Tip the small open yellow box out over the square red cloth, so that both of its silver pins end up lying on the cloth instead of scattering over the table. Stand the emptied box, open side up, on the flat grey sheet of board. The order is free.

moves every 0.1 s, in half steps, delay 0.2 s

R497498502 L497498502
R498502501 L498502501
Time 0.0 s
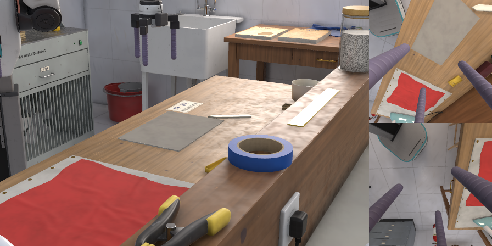C519 R361587597500600500596500527116e264506586 L479585640500600500596500527116e392475649

R498512501e502516499 L498512501e502516496
R498526501e500530500 L498524501e501532497
R497538502e500542500 L497536502e501542497
R498546501e501546497 L498544501e502544496
R498550501e502548496 L498548501e505544497
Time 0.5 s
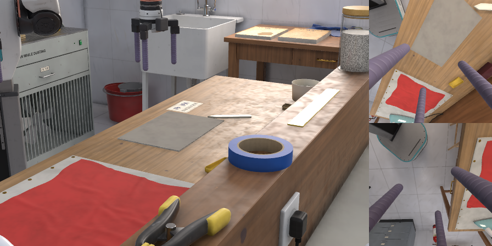C519 R361593597500600500596500527116e264512586 L479590640500600500596500527116e392481649

R498546501e501546497 L498546501e505544497
R497540502e499544498 L497540502e501544497
R497538502e500542500 L497538502e499544496
R497536502e500542500 L497536502e501542497
R498540501e502542499 L498538501e501542497
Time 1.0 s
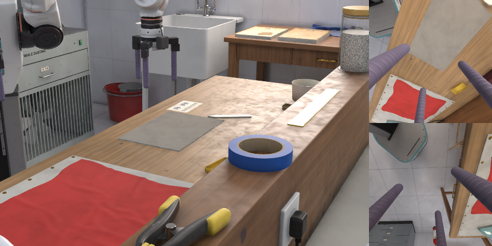C519 R360606597500600500596500527116e264524586 L479604640500600500596500527116e393493649

R498542501e502544499 L498540501e502544496
R498540501e502544499 L498538501e501544497
R498538501e500544500 L497538502e501544497
R498536501e500542500 L497536502e499544498
R497530502e498540501 L498530501e497542499
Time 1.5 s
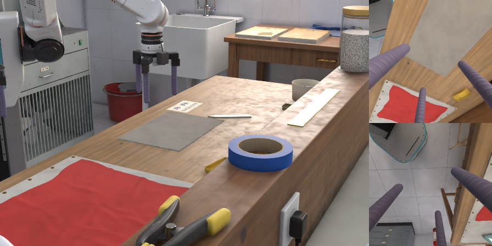C519 R361617597500600500596500527116e265535586 L479615640500600500596500527116e393504649

R497518502e498530501 L498518501e497532499
R498506501
hold
hold
hold
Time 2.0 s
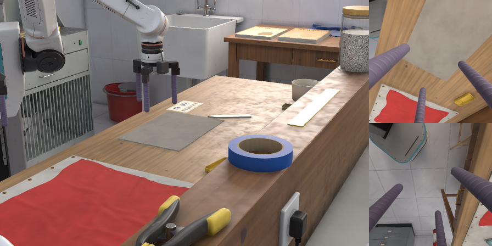C519 R361622597500600500596500527116e264541586 L479619640500600500596500527116e392510650

hold
L504498492499494503500
L512498482498486508500
L521500474497478514500
L528498467498472518500
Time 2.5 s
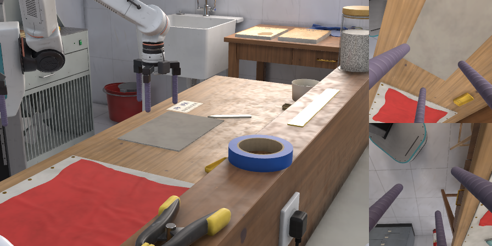C519 R360622597500600500596500527116e264541586 L481620637495600499594505534116e395511649

L532498462498468518500
L532496462498468518500
L530496463498468518500e569526495
L532496462498468518500e568528497
L532496462498470518500e570528503
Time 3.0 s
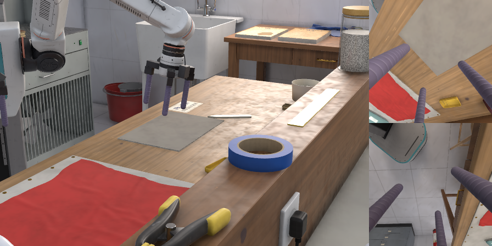C519 R361622597500600500596500527116e264541586 L489619627480598495579519558116e414516648

L532496462495470518500e569530509
L532496462495468518500
L532496462498468518500
L531496460498468518500
L534498460495468518500
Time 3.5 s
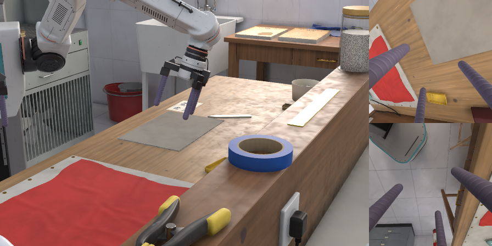C519 R361622597500600500596500527116e264541586 L499619616466593485554533577116e432524651

L534498460495468518500
L532498459498468518500
L532498459498468518500e553550507
L532500459497468517500
L532500459495468518500
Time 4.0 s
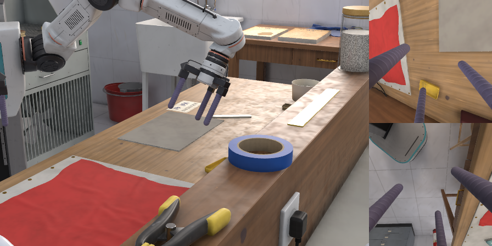C519 R361622597500600500596500527116e264541586 L510619603456584470518541589116e448535655

L532502459495468518500
L532504459496468519500
L530506455498468518500
L530510455497468517500
L527512455497468517500
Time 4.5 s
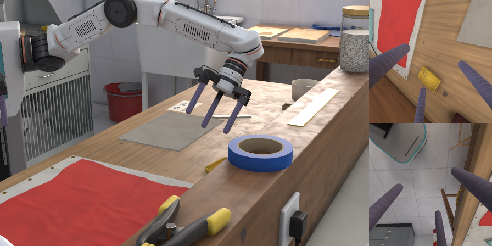C519 R361622597500600500596500527116e264541586 L518620592452576456487543589116e460549658

L526514456496468519500
L521516457495468518500
L517518464496472515500
L509516470498478511500
L505512479498484508500
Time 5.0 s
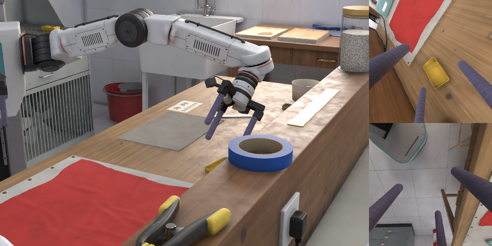C519 R361622597500600500596500527116e264541586 L526625580455567441455540580116e466563658

L500506486499488506500
L498502494
hold
L497498502
hold
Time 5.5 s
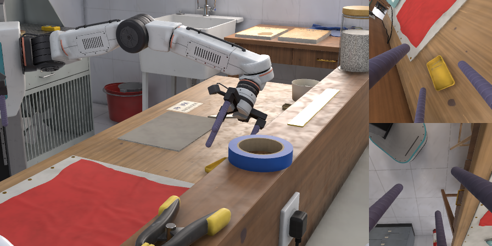C519 R361622597500600500596500527116e264541586 L527628577457565437446538575116e466566658

L497498502500500500467
L492504496
L489512488
L488530479499502498500
L487544477
L490538485
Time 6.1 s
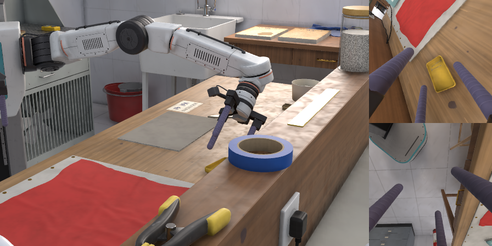C519 R361622597500600500596500527116e264541586 L526630575457565437446538575083e466569656

L493520493
L496510501498500501500
L494506502
L497502502500500500500
hold
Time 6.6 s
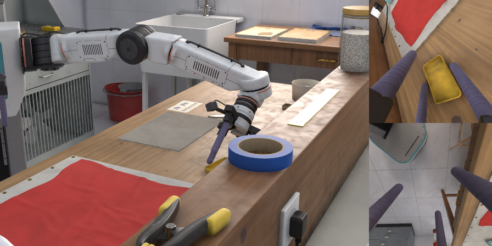C519 R361622597500600500596500527116e264541586 L525639571457564437447538575083e467575654

hold
hold
hold
L495496503e496510491
L492494506
hold
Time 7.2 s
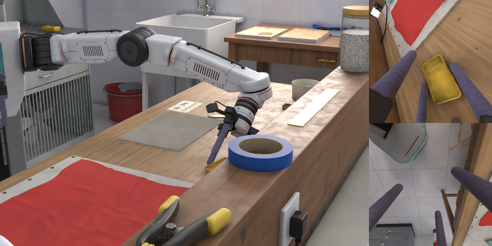C519 R361622597500600500596500527116e264541586 L525639571457564437447538575083e466575654

L493494504
hold
hold
L496496501500500500486
hold
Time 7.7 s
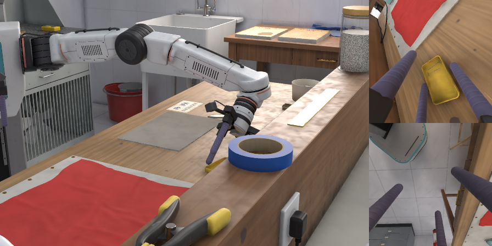C519 R361622597500600500596500527116e264541586 L525639572457564437447538575083e466573653

hold
hold
hold
L495490503
L495478503
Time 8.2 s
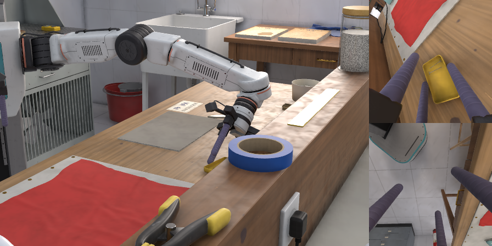C519 R361622597500600500596500527116e264541586 L525639572456564437447538576070e466574653

L493458500
L489442498
L486442497
L485452496
L487464495
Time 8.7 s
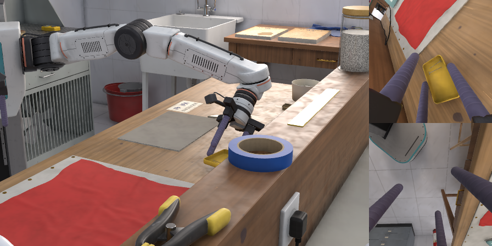C519 R361622597500600500596500527116e264541586 L524629571457564437447538575070e464566654

L487472495
L489482498
hold
hold
hold
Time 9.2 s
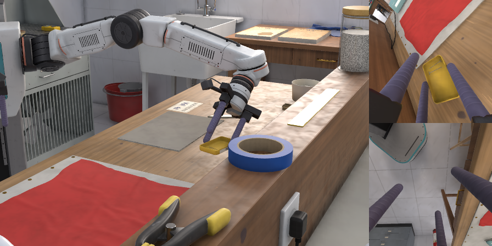C519 R361622597500600500596500527116e264541586 L522622570457564437447538576070e463561654

hold
hold
L496496501
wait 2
L477492491497498502500
L458484480493496504500
L440476468489494505500e467446486
L425476461487494506500e460442484
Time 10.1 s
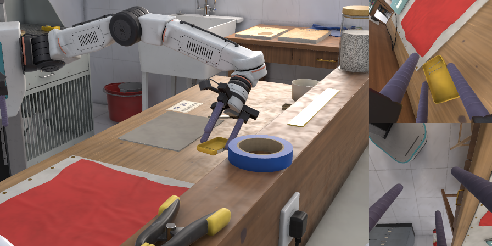C519 R361622597500600500596500527116e264541586 L516621566456561434444540573070e460556654

L418478457487492509500e461446485
L414482454485492510500e462452490
L414486454484492508500e464460490
L413486453484492508500e467466491
L413486453484492508500e470472491
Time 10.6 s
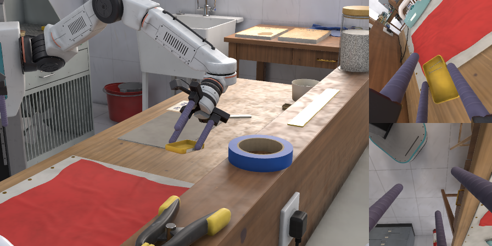C519 R361622597500600500596500527116e264541586 L496617555457549424436544563070e449540651

L413490453484492508500e474478491
L414494454484492508500e476484490
L414494454483492507500e479490487
L414496454479494502500e481494486
L414498454478496496500e483500482
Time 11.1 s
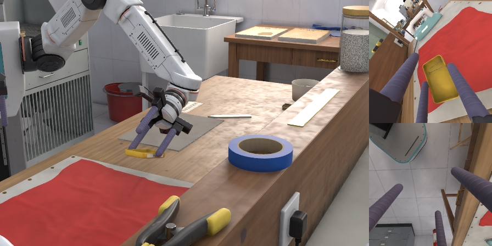C519 R361622597500600500596500527116e264541586 L470615540461531413428549549070e441532649

L424500459478498488500e487504480
L437500468479500483500e487508477
L453500476479502476500
L467500484480504470500
L481498493479508459500
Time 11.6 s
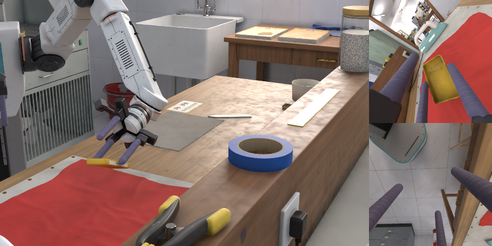C519 R361622597500600500596500527116e264541586 L453616530465518408437568537070e436532645

L490496499479510447500e477504477
L496496501475512435500e471504471
L498496501472514422500
L498498501468516418500e470506470
L498498501467516416500
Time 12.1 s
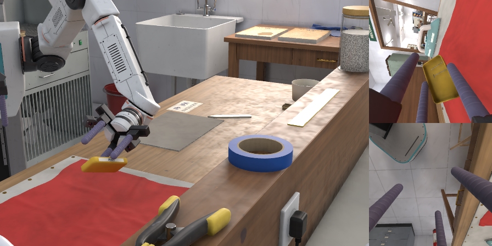C519 R361622597500600500596500527116e264541586 L452616529466517408492597521070e430532640

L498496501469516415500e464510469
L497496502469516415500
L496496501466516414500e464514469
L498498501466516414500
L498498501466516414500e463520467
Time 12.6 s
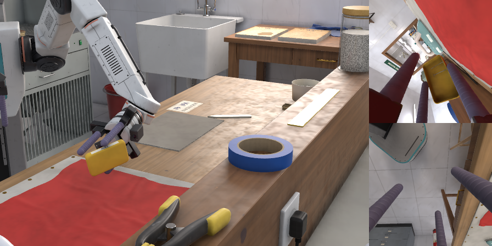C519 R361622597500600500596500527116e264541586 L451616529465517408562578492070e420533632

L498498501467516416500
L496498501470514419500
L497496502472512427500
L498496501477510441500
L498498501481508455500e505506497
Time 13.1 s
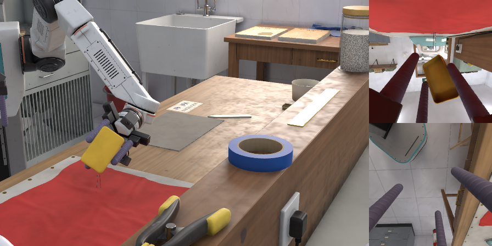C519 R361622596500600500596500527116e264541586 L451616529466518408594508466070e411537625

L498498501488506472500
Le509500503
L497498502501500497500
hold
L498496501501500502500
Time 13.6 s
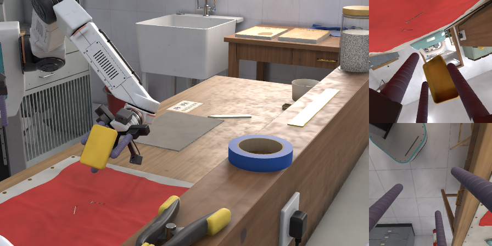C519 R361622597500600500596500527116e264541586 L452616529466517408591483463070e412537626

L498498501506496520500e527496515
L499498503516492545500e559484537
L499496503525488565500e563482544
L499494503531486578500
L497498502533484584500
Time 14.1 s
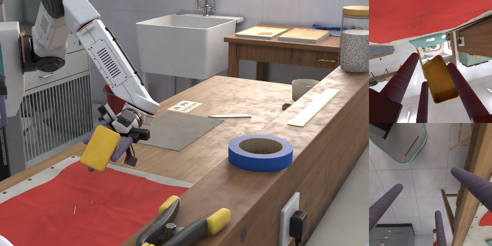C519 R361622597500600500596500527116e264541586 L452616529466517408594515468070e421533633

L498496501533484584500e533500521
L497498502532486582500
L497496502530486581500
L499496503530484581500e530504519
L498498501530486576500
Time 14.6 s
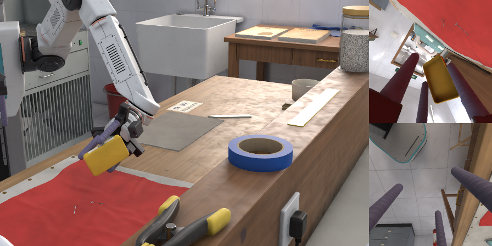C519 R361622596500600500596500527116e264541586 L451616529465517408554584496070e432532641

L498498504527488569500
L506494523523488552500
L514490549520488537500e505476533
L523488576521486527500e497462546
L529488596521484524500e495456557
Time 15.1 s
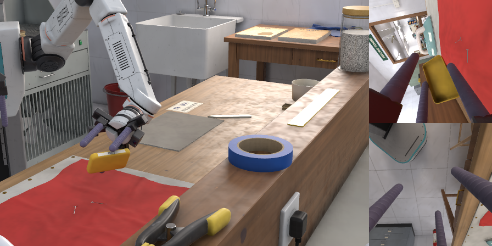C519 R361622596500600500596500527116e264541586 L454615534467520408498598522070e437529649

L532488604521484524500e484454552
L533492606523484523500e478456546
L534494605523482523500e479460548
L536496606521482524500e483466550
L536498606521482524500e484470547
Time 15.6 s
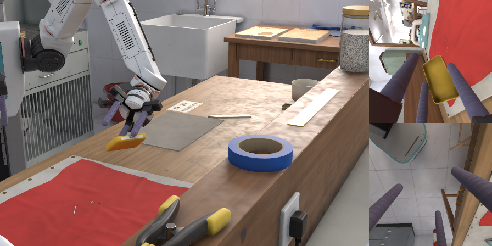C519 R361622597500600500596500527116e264541586 L463613562476532408471587538070e433516665

L536500606521480524500e481474544
L534502607520480523500e474476525
L534506607520478523500e459482489
L533508606520478523500e457490464
L534510605519478521500e467498462
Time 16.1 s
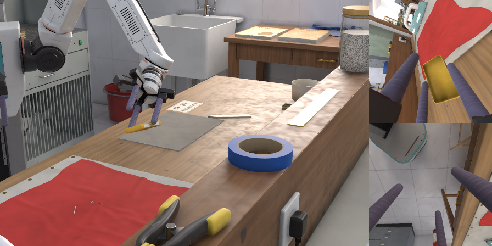C519 R361622597500600500596500527116e264541586 L473614591485545412443569545070e426509673

L536514606517476522500e483502471
L536516606517476522500e499504488
L536522606517476522500e512504504
L533526606516476520500e520506508
L532534601515482512500e528512503
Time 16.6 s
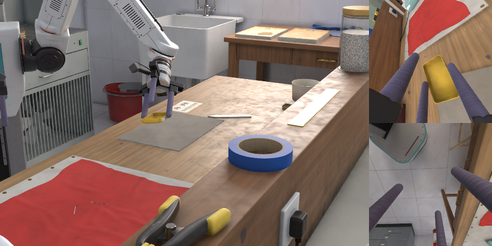C519 R361622597500600500596500527116e264541586 L483619620493557418420547539070e422508670

L532542597514490503500e538520499
L526548581510496501500
L518550563504498499500
L512544543
L507534524
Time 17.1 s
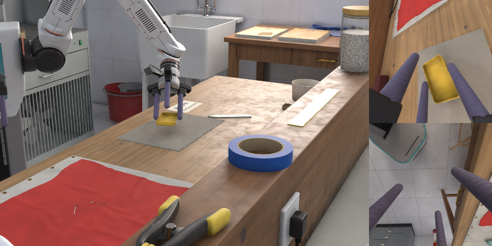C519 R361622597500600500596500527116e264541586 L490631643497564423414538534070e434513673

L502522511e522516493
L499514506
L498506504502500499500
hold
hold
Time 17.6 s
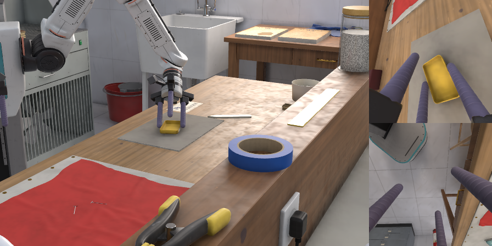C519 R361622596500600500596500527116e264541586 L492638647498564423414539534070e439517674

hold
hold
L500498500
hold
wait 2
L498498501500500500515
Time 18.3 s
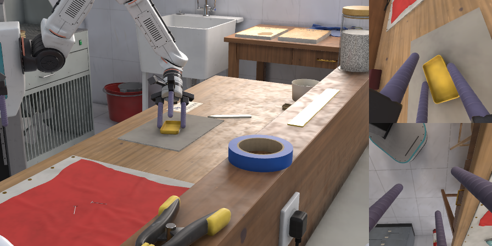C519 R361622597500600500596500527116e264541586 L492638647498564423414538535070e439517673

hold
hold
hold
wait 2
L498490501
L499478503
